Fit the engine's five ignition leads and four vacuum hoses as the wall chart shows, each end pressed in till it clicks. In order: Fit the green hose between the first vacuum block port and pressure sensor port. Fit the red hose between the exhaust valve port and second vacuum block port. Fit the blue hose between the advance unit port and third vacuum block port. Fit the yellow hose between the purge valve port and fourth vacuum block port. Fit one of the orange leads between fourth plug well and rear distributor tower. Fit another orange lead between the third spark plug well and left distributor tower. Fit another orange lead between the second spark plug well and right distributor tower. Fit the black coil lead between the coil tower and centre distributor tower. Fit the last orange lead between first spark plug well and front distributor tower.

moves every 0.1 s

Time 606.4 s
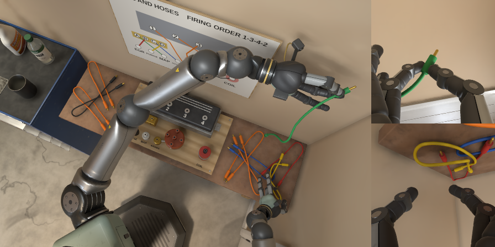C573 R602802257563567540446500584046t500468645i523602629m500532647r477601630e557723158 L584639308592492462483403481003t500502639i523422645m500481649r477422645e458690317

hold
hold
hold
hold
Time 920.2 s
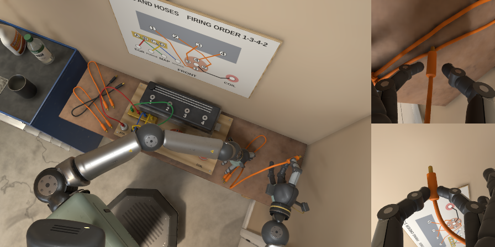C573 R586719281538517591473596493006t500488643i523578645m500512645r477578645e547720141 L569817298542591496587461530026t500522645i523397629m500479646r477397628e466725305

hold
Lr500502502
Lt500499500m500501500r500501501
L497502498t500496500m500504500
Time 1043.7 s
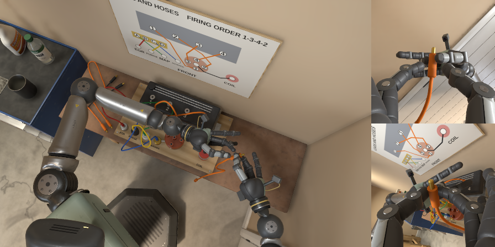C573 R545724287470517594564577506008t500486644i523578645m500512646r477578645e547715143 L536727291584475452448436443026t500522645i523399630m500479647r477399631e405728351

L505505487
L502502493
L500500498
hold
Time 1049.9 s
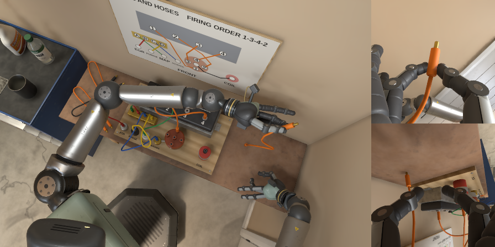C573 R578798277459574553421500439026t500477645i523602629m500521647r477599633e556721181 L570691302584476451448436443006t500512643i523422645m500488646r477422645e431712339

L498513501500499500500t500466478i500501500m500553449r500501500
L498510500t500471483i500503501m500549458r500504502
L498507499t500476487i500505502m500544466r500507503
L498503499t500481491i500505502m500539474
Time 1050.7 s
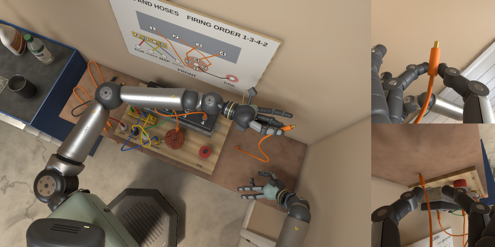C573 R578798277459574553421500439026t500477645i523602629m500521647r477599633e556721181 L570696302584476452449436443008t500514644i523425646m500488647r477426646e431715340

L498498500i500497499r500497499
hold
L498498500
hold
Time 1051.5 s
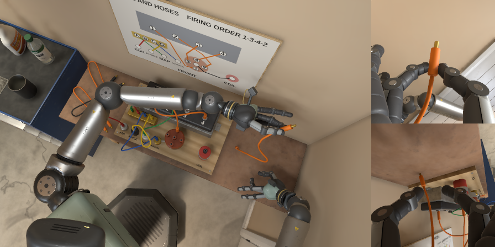C573 R578798277459574553421500439026t500477645i523602629m500521647r477599633e556721181 L570695302584476452449436443008t500514644i523423646m500488647r477423646e431715340

hold
hold
hold
hold
R499500502500499500500
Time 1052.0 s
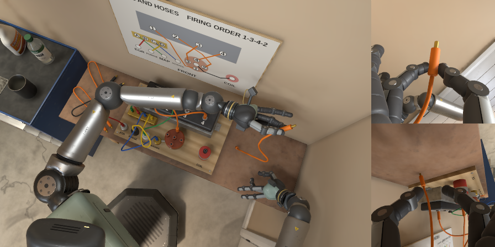C573 R578798277459574553421500439026t500477645i523602629m500521647r477599633e556721181 L570695302584476452449436443008t500514644i523423646m500489647r477423646e431715340

R499506513501495497500
R500514525503491493500
R500522536505485489500
R501526542506480486500
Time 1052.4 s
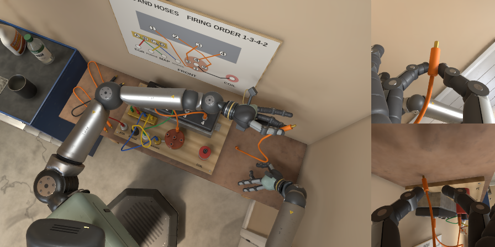C573 R579805289458576550433512426026t500477645i523602629m500521647r477599633e554723194 L570696302584476452449436443008t500514644i523423646m500489647r477423646e431715340

R499528547506477484500
R495526547506478485500
R482518539505484489500
R472508527504491493500 L497498499
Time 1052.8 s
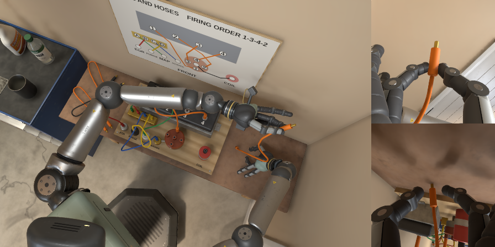C573 R575815307460580544460528413026t500477645i523602629m500521647r477599633e546731220 L570696303584476452449436443008t500514644i523423646m500489647r477423646e431715340

R471500516502496497500
R473498510
R477498508
R483499506
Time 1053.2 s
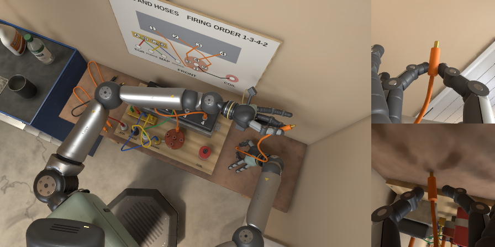C573 R565815312460580544462529412026t500477645i523602629m500521647r477599633e546729219 L570695302584476452448436443008t500514644i523423646m500489647r477423646e431715340

R489498503
hold
hold
hold
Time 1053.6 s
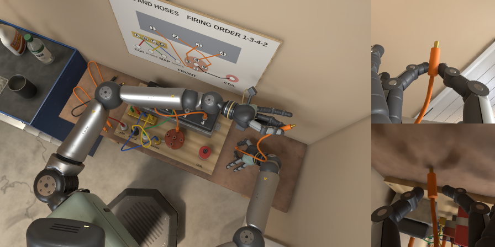C573 R563815313460580544462529412026t500477645i523602629m500521647r477599633e546728219 L570695303584476452448436443008t500514644i523423646m500489647r477423646e431715340

hold
hold
R497500500m500499500
R497500501t500504500m500495500
Rt500505500m500494500
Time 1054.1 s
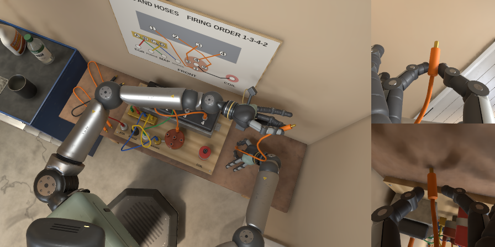C573 R562815313460580544462529412023t500478645i523602629m500519647r477599633e546728219 L570695303584476452449436443008t500514644i523423646m500489647r477423646e431715340

Rm500494500
R498499499t500505500m500494500
Rt500505500m500494500
Rt500505500m500494499
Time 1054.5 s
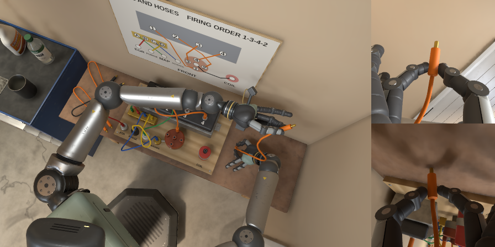C573 R562815313460580544462529412012t500483645i523602629m500513647r477599633e546728219 L570695303584476452449436443008t500514644i523423646m500489647r477423646e431715340

Rt500507498i500500501m500488495r500503497
Rt500523488i500496503m500465478r500501499
Rt500536476i500494505m500450456r500498501
Rt500539471i500494505m500448449r500496503
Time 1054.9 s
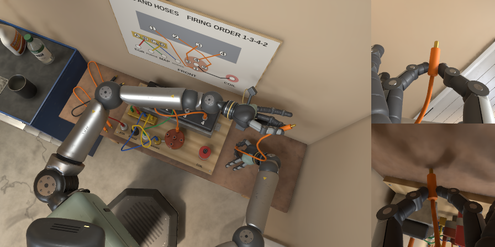C573 R562815313460580544462529412007t500486644i523598632m500511646r477595635e546728219 L570695303584476452449436443008t500514644i523423646m500489647r477423646e431715340

Rt500539472i500494505m500447449r500495504
Ri500494505r500497502
Rt500537474i500493505r500498501
R499498498i500493504r500498501
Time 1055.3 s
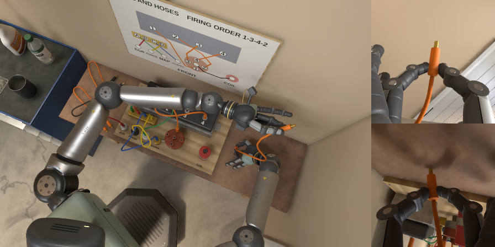C573 R562815313460580544462529412007t500487643i523591638m500511646r477590639e546728219 L570695303584476452449436443008t500514644i523423646m500489647r477423646e431715340

Ri500493504r500496502
Ri500493504r500495503
Ri500493504r500495503
Ri500493504r500495503
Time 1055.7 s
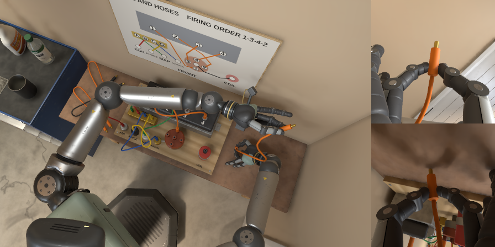C573 R562815313460580544462529412007t500487643i523583643m500511646r477585642e546728219 L570695303584476452449436443008t500514644i523423646m500489647r477423646e431715340

hold
Ri500496502
Lm500533479r500499499
R499498499 L498500500
R499487499 L495506503496502510500
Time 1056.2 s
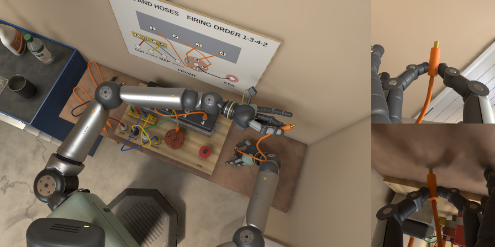C573 R562815313460580544462529412007t500487643i523579645m500511646r477582644e546728219 L570695303584476452448436443008t500514644i523423646m500489646r477423645e431715340

R499471499 L491515508490504522500
R500455497499501500500 L487516510487504529500t500481492m500535477
R502447495498502501500 L487517509486503532500t500477488i500499499m500540470
R509444489495513505500 L489515508486500533500t500472485m500545464e495476496
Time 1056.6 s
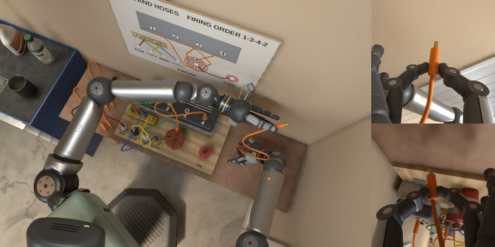C573 R563798312460581544461528412007t500487643i523579645m500511646r477582644e547718216 L566703307586501449476412458008t500514644i523423646m500489646r477423645e425709342

R516446482490525509500 L492515508486498534500t500468481m500548458
R521451476487532512500 L492515508487496534500t500465478m500551452
R521456475488534514500 L491516508487493533500t500462474m500553445
R519463478490529512500 L490518509488491532500
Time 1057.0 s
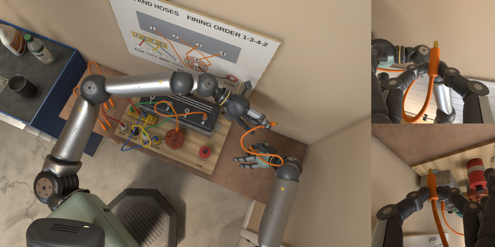C573 R571777303466582547424505436007t500487643i523579645m500511646r477582644e549708205 L562711311581532451524406478007t500513644i523422645m500489646r477422645e425699338

R516470482493520508500 L490519508490491529500t500463475
R509482489496511505500 L492512506494493519500
L496504503
Lt500465477i500501501m500553447
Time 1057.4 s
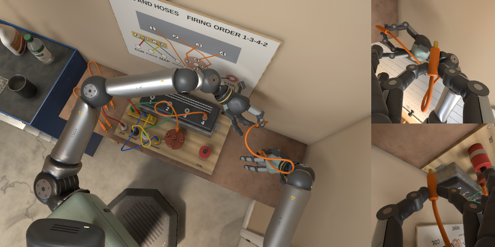C573 R576769298468582548412494452007t500487643i523579645m500511646r477582644e549705202 L560717313573550454552415491007t500513644i523422645m500489646r477422645e428694334

Lt500469482i500503502m500549456r500503501
R498499499 L498499500t500474486i500507503m500545464r500506503
L498499499t500479490m500539472
Lt500484493i500503501m500533479
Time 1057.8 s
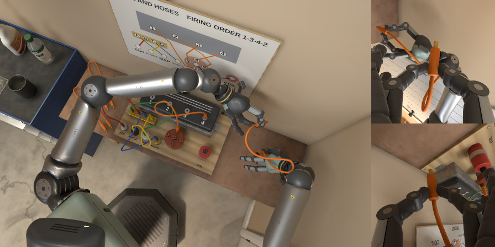C573 R576769298468582548413495452007t500487643i523579645m500511646r477582644e549705202 L560717314573550454552415491007t500514644i523427647m500489646r477427647e428694334

L499500498i500499499r500499500
Li500496499r500497499
hold
Li500496499r500497498
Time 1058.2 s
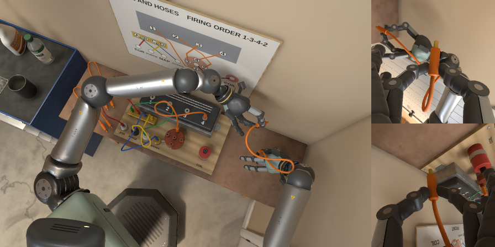C573 R576769298468582548413495452007t500487643i523579645m500511646r477582644e549705202 L560717313573550454552415491008t500514644i523424646m500489646r477425647e428694334

hold
B498502500
B492508502
B482518504
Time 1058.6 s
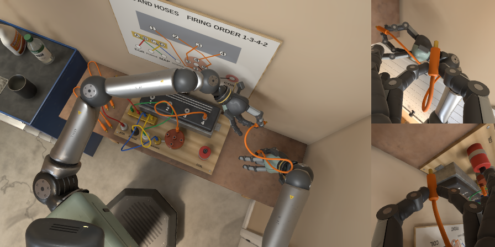C573 R574770299468582548413494451007t500487643i523579645m500511646r477582644e547705202 L558718314573550454552415491008t500514644i523423646m500489646r477424645e426694335

B471529507
B463537508
B460540509
B460540509
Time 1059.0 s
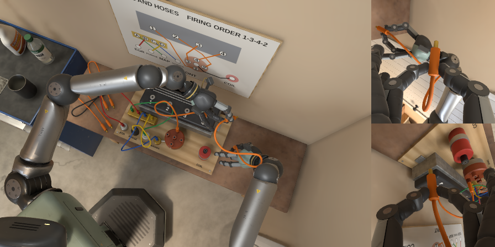C573 R547768304467582547414495449007t500487643i523579645m500511646r477582644e527704206 L530716318575549456552415492008t500514644i523423646m500489646r477424645e401694336

B463536509
Ri500499500m500447448 B470530507
B480520505
B490510503
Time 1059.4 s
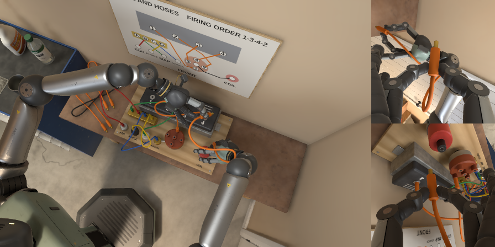C573 R529769307466582546415495447007t500487643i523577645m500511646r477582644e508705210 L512717321576550458552415493008t500514644i523423646m500489646r477424645e381694336

hold
hold
hold
hold
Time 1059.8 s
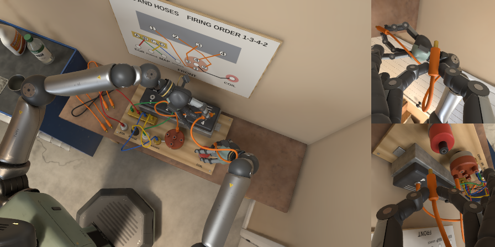C573 R531770307466582546415494447007t500487643i523577645m500511646r477582644e507705210 L514718321575550458553415493008t500514644i523423646m500489646r477424645e380694336

hold
hold
hold
hold
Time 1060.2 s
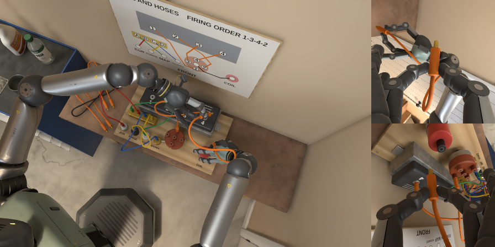C573 R529769307466582546415495447007t500487643i523577645m500511646r477582644e507705209 L512717321576550458552415493008t500514644i523423646m500489646r477424645e380694336

hold
hold
hold
R495483503500501500500 L484501510497498503500
